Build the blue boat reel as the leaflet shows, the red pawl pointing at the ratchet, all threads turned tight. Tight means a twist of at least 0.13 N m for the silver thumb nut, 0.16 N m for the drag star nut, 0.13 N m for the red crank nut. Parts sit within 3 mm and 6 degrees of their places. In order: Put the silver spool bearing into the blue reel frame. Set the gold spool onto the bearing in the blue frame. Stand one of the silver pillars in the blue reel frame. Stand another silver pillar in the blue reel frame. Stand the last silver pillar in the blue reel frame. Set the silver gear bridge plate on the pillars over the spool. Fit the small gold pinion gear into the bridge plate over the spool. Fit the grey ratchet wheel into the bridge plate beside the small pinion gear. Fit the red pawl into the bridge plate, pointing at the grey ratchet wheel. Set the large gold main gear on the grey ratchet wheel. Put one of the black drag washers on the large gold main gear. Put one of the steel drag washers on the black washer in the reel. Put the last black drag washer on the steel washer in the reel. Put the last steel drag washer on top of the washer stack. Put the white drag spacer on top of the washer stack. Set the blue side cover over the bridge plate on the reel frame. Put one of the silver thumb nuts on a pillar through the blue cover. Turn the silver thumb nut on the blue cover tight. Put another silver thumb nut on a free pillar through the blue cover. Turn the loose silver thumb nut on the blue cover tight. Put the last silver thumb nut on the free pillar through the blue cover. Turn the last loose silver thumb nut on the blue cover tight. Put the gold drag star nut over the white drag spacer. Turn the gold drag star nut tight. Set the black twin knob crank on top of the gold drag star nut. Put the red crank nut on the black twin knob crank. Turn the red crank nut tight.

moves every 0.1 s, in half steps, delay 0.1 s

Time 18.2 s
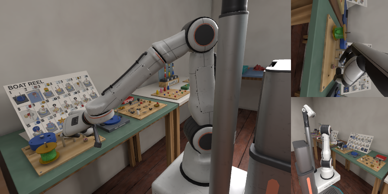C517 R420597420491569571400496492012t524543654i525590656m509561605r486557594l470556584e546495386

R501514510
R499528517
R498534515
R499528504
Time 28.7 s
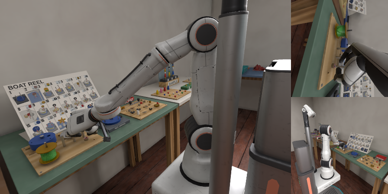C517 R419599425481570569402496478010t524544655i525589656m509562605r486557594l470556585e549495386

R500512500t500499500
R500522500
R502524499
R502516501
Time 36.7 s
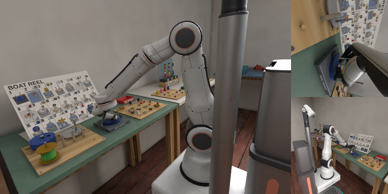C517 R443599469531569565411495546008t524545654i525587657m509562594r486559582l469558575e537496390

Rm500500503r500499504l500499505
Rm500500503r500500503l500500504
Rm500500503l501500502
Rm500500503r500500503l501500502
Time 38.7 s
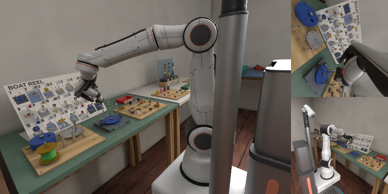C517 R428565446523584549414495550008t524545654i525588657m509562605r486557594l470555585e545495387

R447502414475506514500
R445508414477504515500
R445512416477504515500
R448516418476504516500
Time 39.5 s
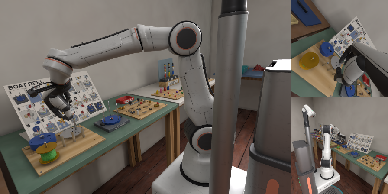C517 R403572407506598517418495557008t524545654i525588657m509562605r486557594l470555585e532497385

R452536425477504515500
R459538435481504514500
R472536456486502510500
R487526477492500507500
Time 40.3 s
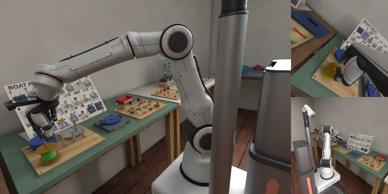C517 R393581391496600503420495560008t524545654i525588657m509562605r486557594l470555585e526498384

hold
R504516499
R506532498499500502500
R504536499
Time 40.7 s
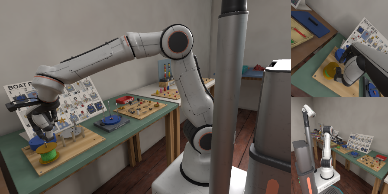C517 R393585391496600503420495560008t524545654i525588657m509562605r486557594l470555585e526498384

R502528499
R502516499
R502506501
R502498501
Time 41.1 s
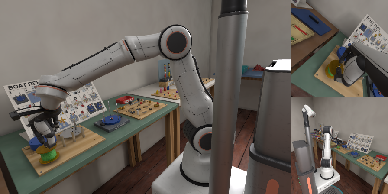C517 R393589391495600503420495560008t524545654i525588657m509562605r486557594l470555585e525499384

Rt500503500i500497500
Rt500505500i501494500
hold
Rt500503500i501494499
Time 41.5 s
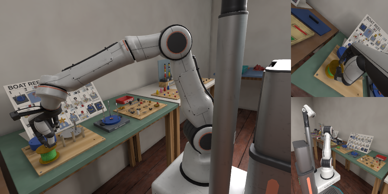C517 R393589391495600503420495560002t524550655i526583657m509562605r486557594l470555585e525499384

Rt500502500i500494499
Rt500497500i500495500
Rt500497500i500495500
Rt500501500i500500499
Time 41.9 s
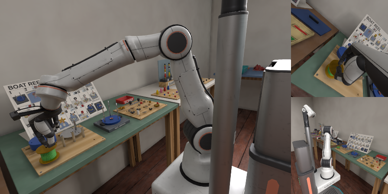C517 R393589391495600503420495560000t524548655i526577657m509562605r486557594l470555585e525499384

Rt501507498i501496497m500500498r500500498l500501498
Rt501511496i501493496m500499495r500500496l501500496
Rt501511495i502490495r500500496l501500496
Rm500500495r500500496l501501496
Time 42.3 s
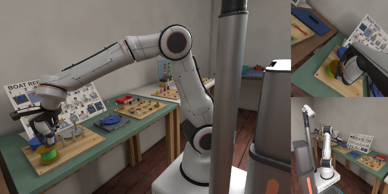C517 R393589391495600503420495560000t524552654i526576656m509561601r486557590l470555581e525499384

Rt501511495i502491495m500500495r500500496l501501496
Rr500500496
Rt501510496m500500496r500501496l500501497
Rm500500496r500501496l500501497
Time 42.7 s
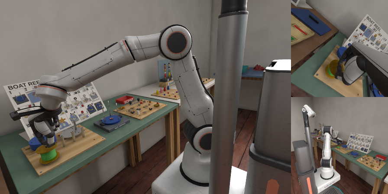C517 R393589391495600503420495560000t524552654i527576656m509561596r486557586l470557577e525499384

hold
R502494501m500501496r499501496l500501497
R502482501
R502466501
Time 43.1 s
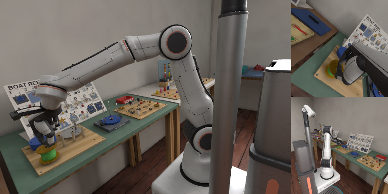C517 R393588391495600503420495560000t524553654i527576656m510562591r486558581l469558573e526498384

R509446510500504500500m500502498r500502499l500501499
R517434522500510500500
R530426543500518500500
R542426563500524500500t502510495r499502499
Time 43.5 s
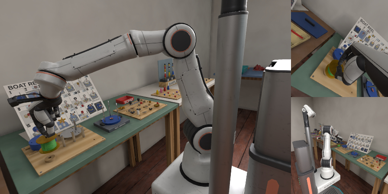C517 R397575396495600503425494566000t524553654i527576656m509564589r486560580l469559573e530497384

R550436575499528498500
R553444580501532498500
R555450584501534498500
R558456587501534498500
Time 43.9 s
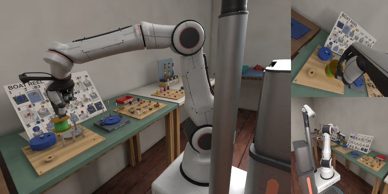C517 R407563413496600503441495581000t525553654i527576656m509564589r485561580l469559572e537496386

R559460591502534499500
R561464592502536499500
R561470590501536498500
R559474593501538498500
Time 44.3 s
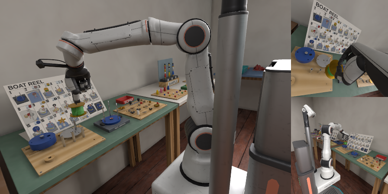C517 R420555432496600504464495593000t525553654i527576656m509564589r485561580l469559572e542495387

R559478593501538498500
R562480594501536498500
R562484596501536498500
R562490596501538498500
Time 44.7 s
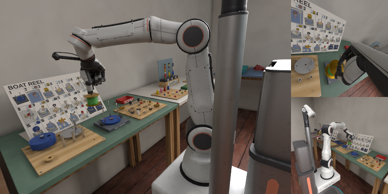C517 R433551452498600504491496599000t525553654i527576656m509564589r485561580l469559572e542495389

R558504589501536498500
R550514577503532497500
R537524554503522497500
R522526531501512498500
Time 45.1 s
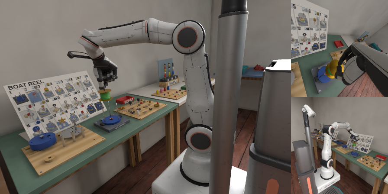C517 R443554468499600504513496599000t525553654i527576656m509564589r485561580l469559572e540495391

R510518512
R503506503502502499500
hold
R502498499502500499500
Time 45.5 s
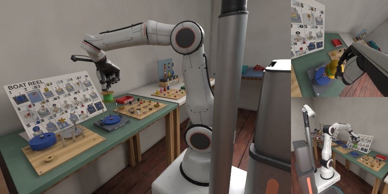C517 R444556469500600505515495599000t525553654i527576656m509564589r485561580l469559572e539496391

hold
hold
R502506501
R501516504
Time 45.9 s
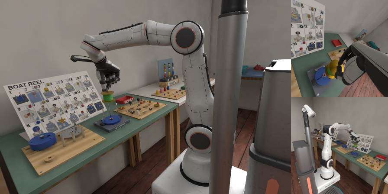C517 R444557469500600505515495599000t525553654i527576656m509564589r485561580l469559572e539496391

R501532502
R500544500
R502552499
R502552501
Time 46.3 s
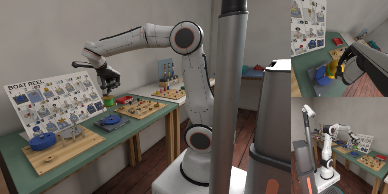C517 R444566470500600505515495599000t525553654i527576656m509564589r485561580l469559572e538496392

R502550499
R502550499
R504546499
R504536499
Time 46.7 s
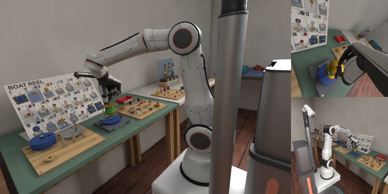C517 R444578470501600505515495599000t525553654i527576656m509564589r485561580l469559572e537496392

R502518499
hold
hold
hold
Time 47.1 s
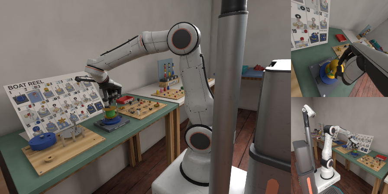C517 R444581470500600506515494599000t525553654i527576656m509564589r485561580l469559572e537496393

hold
R502500499
R502502499501498498500
R502506499
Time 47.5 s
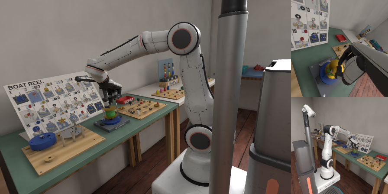C517 R444581470501600506515494599000t525553654i527576656m509564589r485561580l469559572e536496393

R502506499
R502506499
R502506499
R502508499
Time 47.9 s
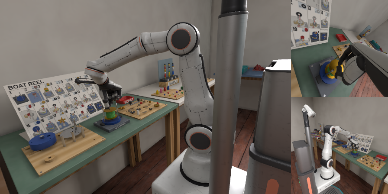C517 R444583470501600506514494599000t525553654i527576656m509564589r485561580l469559572e536496393

R504508499
R504504499
hold
hold
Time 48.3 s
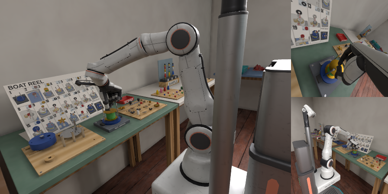C517 R444585470501600506514494599000t525553654i527576656m509564589r485561580l469559572e536496393

R502498501t502508497i501493496
Rt500503499i500497499
R502498499t500499500i500501500
Rt500499500i500501500
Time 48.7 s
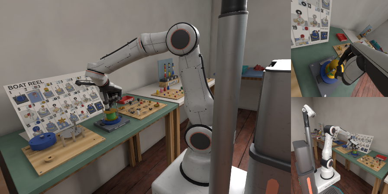C517 R444585470501600506514494599000t525552654i526577656m510564589r485561580l469559572e536496393

Rt500498499i500502499
Rt500498499i500502499
Rt500494501i499507500m500499502r500499502l500499502
Rt500495501i499508501m500499508r500500505l500500504
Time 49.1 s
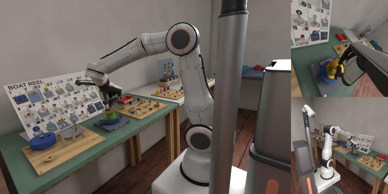C517 R444584470501600506514494599003t524548654i526580655m510564589r485561580l469559573e536496393

Rt500498501r500498505l500499505
Rt500501500m499500509r500497509l501497508
R502496499m499499508
R502484499m500500503r500499507l501499503
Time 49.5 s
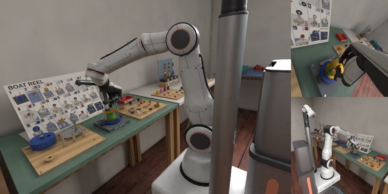C517 R444584470501600506514494599007t524546655i526587657m509563601r486557590l469556582e536496393

R502468499t500498500i499502500m500500503r500500503l501500502
R499452498t500498500m500500503r500500502l501500502
R496442493m500500503r500500501
R487444479500502500500m500499502
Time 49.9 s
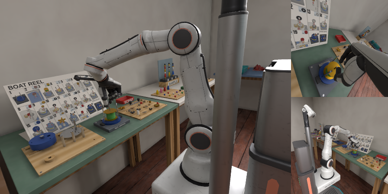C517 R443575469501600506514494599010t524545655i525589657m509562604r486557593l469556584e537496392

R474454462
R457472442500502500500m500500501
R446488424500502500500
R442506417500504500500
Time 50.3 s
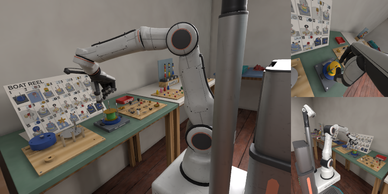C517 R435568457501600507516493598010t524545655i525589657m509562606r486557594l469556584e533497391

R442520417
R443536421498502501500
R446546424498502501500
R453558435498502501500
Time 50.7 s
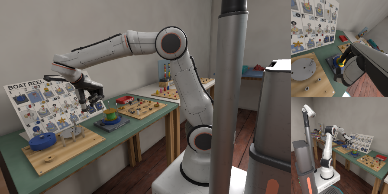C517 R422575440502600508519492598010t524545655i525589657m509562606r486557594l469556584e522500390

R463568446
R478560467
R491548484
R501526496
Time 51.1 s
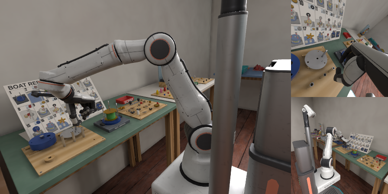C517 R416588432502600507519492598010t524544655i525589657m509562606r486557594l469556584e514503388

R502506501498500501500
hold
hold
hold
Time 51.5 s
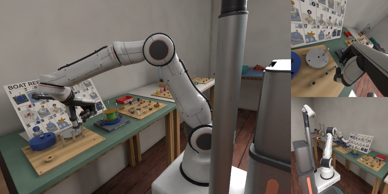C517 R416589432502600507519493598010t524544655i525589657m509562606r486557594l469556584e514503388

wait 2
R500516500
R496530501501502502500
R496536501
R500530500
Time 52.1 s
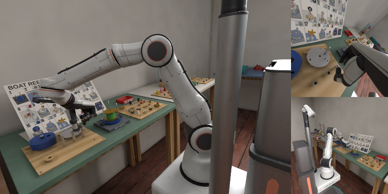C517 R415594432501600507520493598010t524544655i525589657m509562606r486557594l469556584e512504388

R502516499
hold
hold
R502498501t500505500i501495500
hold
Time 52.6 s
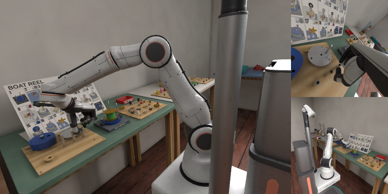C517 R415596432501600507520493598010t524545655i525589657m509562606r486557594l469556584e511504388

Ri501495500
Rt500503500i500495500
Ri500495500
Rt500503500i500495500
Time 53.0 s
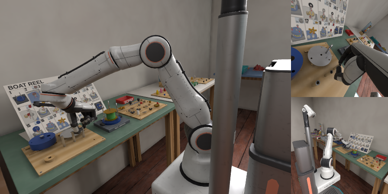C517 R415597432501600507520493598001t524550655i526582657m509562606r486557594l469556584e511504388

Rt500499500i500499500
Rt500501498i500498498m500500499r500500499
Rt501504497i501496497m500500496r500500496l501500497
Rt501506497i501495497m500499495l501501496
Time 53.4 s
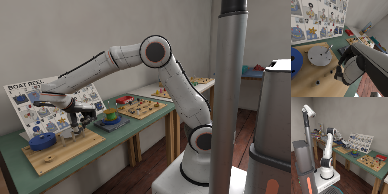C517 R415597432501600507520493598000t524550654i526580656m509562605r486557593l469556584e511504388

Rm500500495r500500496
Ri501495498m500500495r500500496l501501497
Rm500500496r500501496l501501497
Rm500500496r500501496l500501497
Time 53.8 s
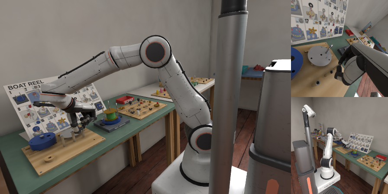C517 R415597432501600507520493598000t525551654i526579656m509562598r486557588l470557579e511504388

Rm500500496r500501496l500501497
R502490499m500500496r500501496l500501497
R502476499m500500496r500501496l500501497
R507456504
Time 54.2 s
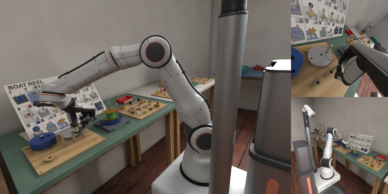C517 R415595432501600507520493598000t525551654i526579656m509562593r486558583l469559575e512504388

R514438511m500501497r499502498l500501498
R527428521
R544422535m500502498r499502498
R559422549500502500500
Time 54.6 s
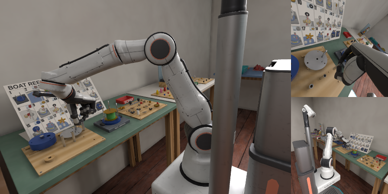C517 R419582435501600507520493598000t525551654i526579656m509563590r485560580l469560573e520500389

R567432555
R573440562
R576448565499502498500
R576456565
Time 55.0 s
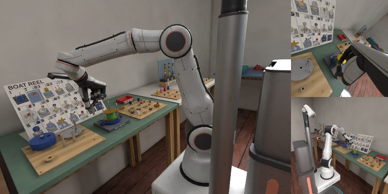C517 R433568447500600506521494598000t525551654i526579656m509564589r485561579l469560572e533496390

R579462568502502499500
R576472565
R573484562502504499500
R556498548
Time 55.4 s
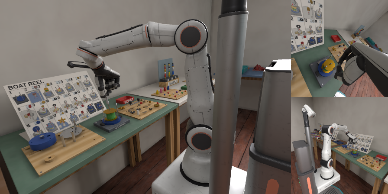C517 R449561462500600506522495597000t525551654i526579656m509564589r485561579l469560572e545495389

R533512528
R516516512
hold
hold
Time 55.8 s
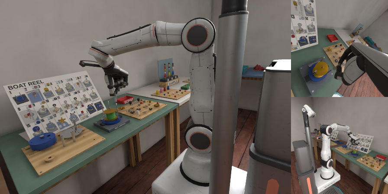C517 R456563467500600506523494597000t525551654i526579656m509564589r485561579l469560572e547495388

R500500500
hold
hold
hold
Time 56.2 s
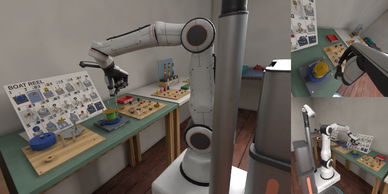C517 R456563467501600506523494597000t525551654i526579656m509564589r485561579l469560572e547495388

hold
R502500499
R500504500501500504500
R500508500
R502510499
R502510501
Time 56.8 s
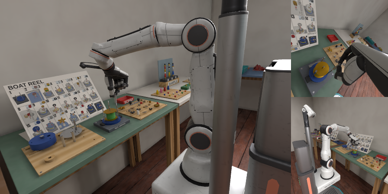C517 R455565467499600507524493597000t525551654i526579656m509564589r485561579l469560572e547495388

R502510501
R502508499
hold
hold
